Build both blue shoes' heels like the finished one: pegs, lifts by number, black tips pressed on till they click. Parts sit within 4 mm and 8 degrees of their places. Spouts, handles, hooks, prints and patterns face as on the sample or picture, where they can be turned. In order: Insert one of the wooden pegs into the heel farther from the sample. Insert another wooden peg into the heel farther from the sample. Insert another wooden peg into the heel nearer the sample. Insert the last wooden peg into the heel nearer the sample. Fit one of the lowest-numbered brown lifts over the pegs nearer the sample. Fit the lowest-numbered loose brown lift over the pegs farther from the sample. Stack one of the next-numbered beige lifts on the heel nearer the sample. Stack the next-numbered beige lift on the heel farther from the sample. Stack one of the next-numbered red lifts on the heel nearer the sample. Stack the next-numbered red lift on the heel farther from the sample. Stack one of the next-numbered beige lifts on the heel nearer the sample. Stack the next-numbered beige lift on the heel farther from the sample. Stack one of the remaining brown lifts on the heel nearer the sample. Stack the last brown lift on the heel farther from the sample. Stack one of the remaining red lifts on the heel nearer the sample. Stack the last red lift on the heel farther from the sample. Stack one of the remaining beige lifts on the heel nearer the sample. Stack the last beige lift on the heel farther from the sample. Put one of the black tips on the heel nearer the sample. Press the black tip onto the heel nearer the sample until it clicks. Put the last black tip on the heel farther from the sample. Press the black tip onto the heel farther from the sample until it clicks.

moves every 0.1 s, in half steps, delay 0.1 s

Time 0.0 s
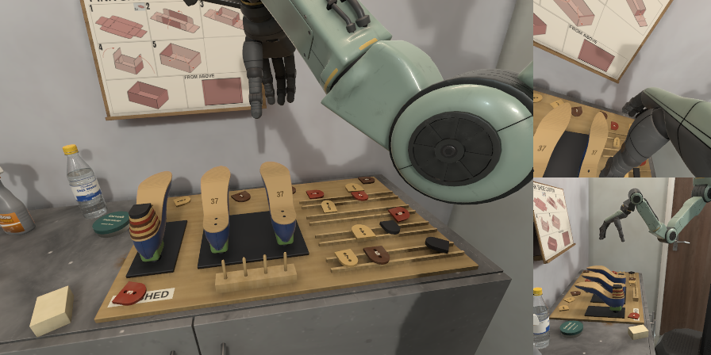C525 R500519384500600500527500596115t519487648i527625649m505626650r484626645e544515305

hold
Rm500498500
Ri497500500m500477498r500488501
Ri495500500m501448482r500451492
Ri493500499m502435455r502429465
Rm502452449r503439437
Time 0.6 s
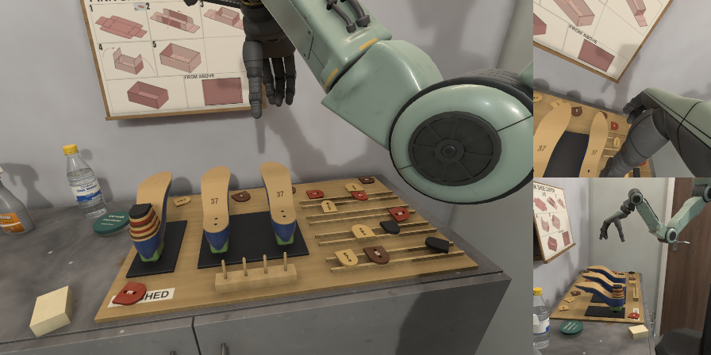C525 R500519384500600500527500596100t519487648i524624649m506587641r483594644e544515305

Rm502478463r503470444
Rm501495485r501494468
Rm501498492
Rm500500494
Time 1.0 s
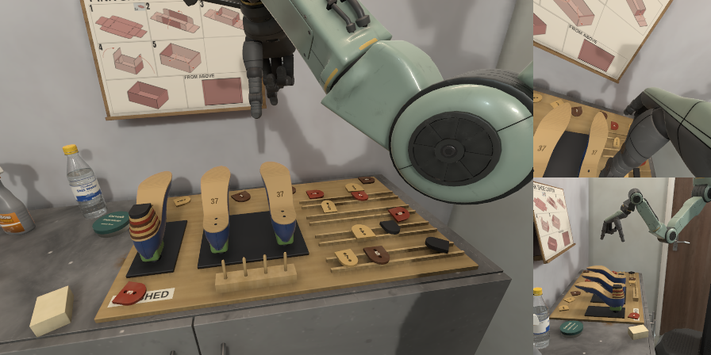C525 R500519384500600500527500596081t520487647i520621650m508553596r486548582e544515305

B500500502
B500500508
B500500517
B500500526
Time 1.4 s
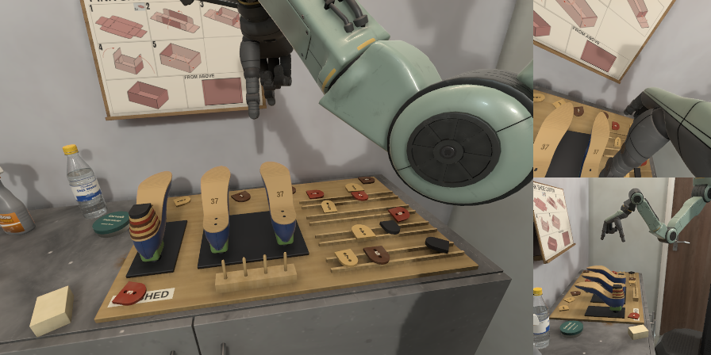C525 R498519382500600500525500597081t520487647i520621650m508553590r486549580e543515305

R496500498 B500500534
B500500541
B500500547
B500500552
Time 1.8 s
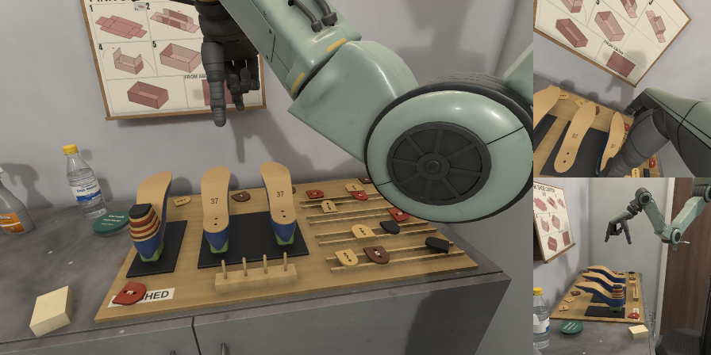C525 R484519373500600500516500599081t520487647i520621650m508553590r486549580e536515299

R501500498 B500500557
R499500497 B500500561
B500500563
B500500565
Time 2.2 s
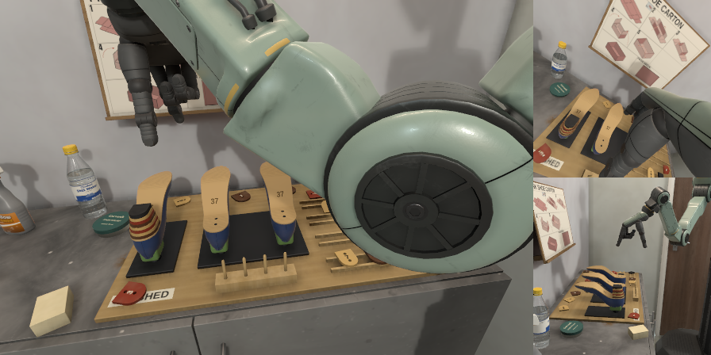C525 R458519348500600500496500600081t520487647i520621650m508553590r486549580e525515288

B500500565
B500500564
B500500562
B500500560
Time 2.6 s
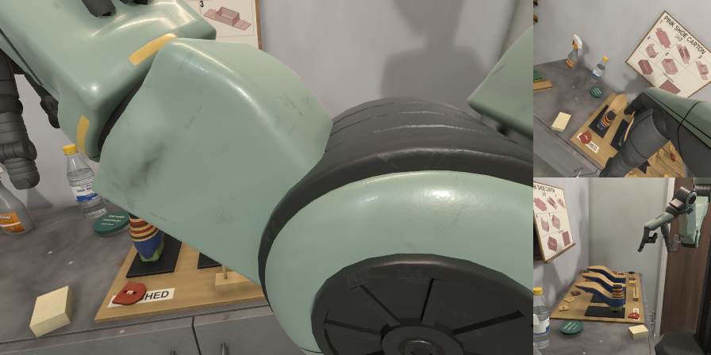C525 R437519319500600500476500597081t520487647i520621650m508553590r486549580e514515274

B500500555
B500500550
B500500544
R501498503 B500500538
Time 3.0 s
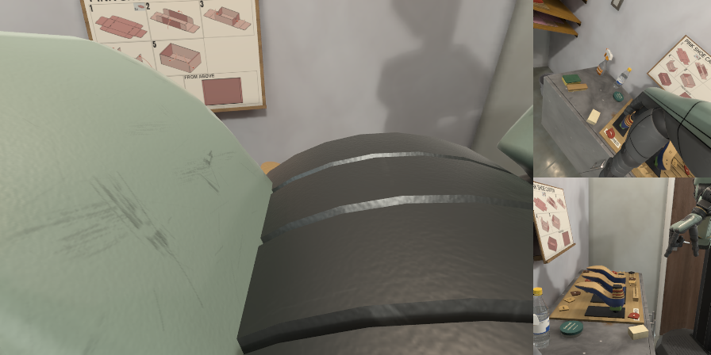C525 R426519295500600500462500593081t520487647i520621650m508553590r486549580e508515259

B500500531
R501500503 B500500523
B500500514
R503500503 B501500506
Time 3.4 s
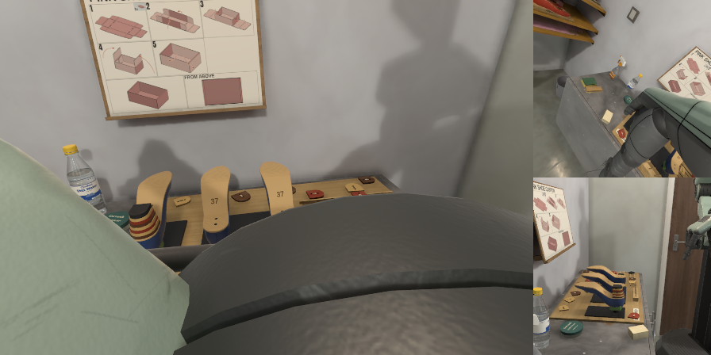C525 R420519278500600500453500588081t520487647i520621650m508553590r486549580e506515251

B507500501
B520500499
B533500499
B542500499
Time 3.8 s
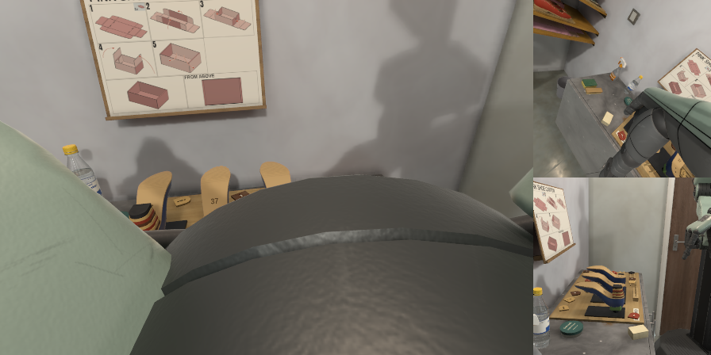C525 R418519281500600501452499588081t520487647i520621650m508553590r486549580e504515254

B544500499
B539500499
B527500499
B513500500
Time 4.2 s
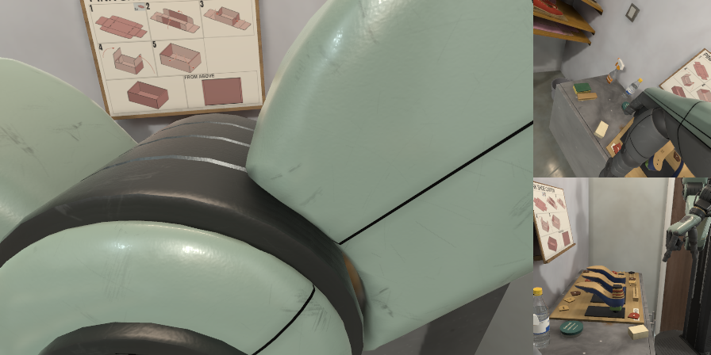C525 R408520299500600499453501588081t520487647i520621650m508553590r486549580e495515270

hold
hold
hold
hold
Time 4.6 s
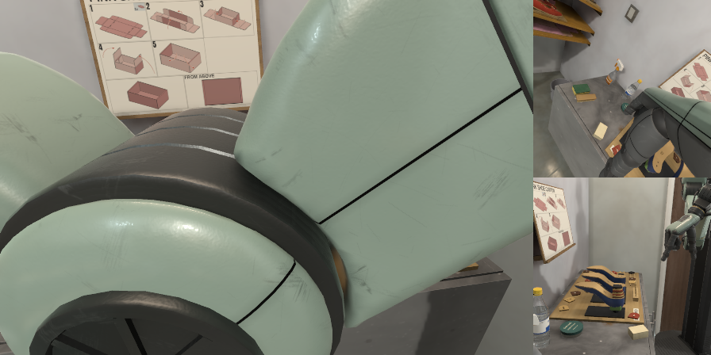C525 R408519299500600500452500588081t520487647i520621650m508553590r486549580e494515273

hold
hold
hold
R528506511500494500500t500501500i499500500
